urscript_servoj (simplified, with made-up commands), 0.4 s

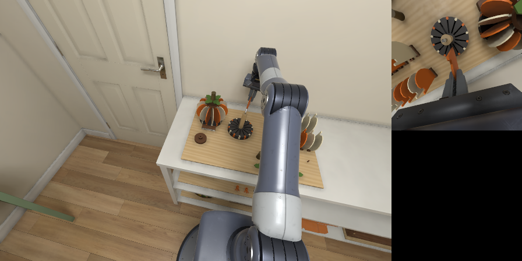R joints -3 68 25 0 86 19, 723 37 1012, 0 1 -100, 27 96 1, 3. Torso joints 570. Base. Camera 16 171 1588, 60 14 -79, 22 -97 0
servoj([-0.0536, 1.1931, 0.4406, 0.0056, 1.5022, 0.3317])
rq_move(247)
set_torso([0.570])
set_base([0.000, 0.000, 0.0000])

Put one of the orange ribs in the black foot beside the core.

servoj([-0.0825, 1.2140, 0.4739, 0.0068, 1.4422, 0.1137])
rq_move(254)
set_base([0.000, 0.000, 0.0005])
